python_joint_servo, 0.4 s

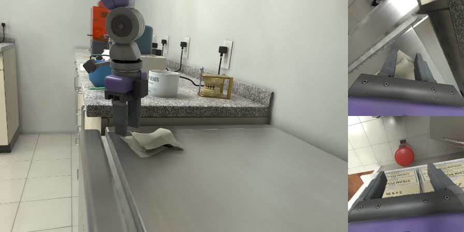R joints -36 39 -2 79 -16 74 40, 451 53 1071, 0 0 -100, 0 100 0, 94. L joints 51 6 -31 132 -17 20 -21, 61 505 879, -8 8 -99, -70 71 12, 40. Torso joints 204. Camera 673 379 1082, -90 35 -26, 34 94 10
right.servo_j([-0.622, 0.675, -0.043, 1.385, -0.274, 1.291, 0.690])
right.gripper.move(0.094)
left.servo_j([0.885, 0.100, -0.539, 2.307, -0.295, 0.347, -0.362])
left.gripper.move(0.040)
torso.move(0.204)

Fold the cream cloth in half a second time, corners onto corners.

left.servo_j([0.892, 0.132, -0.537, 2.307, -0.284, 0.319, -0.369])
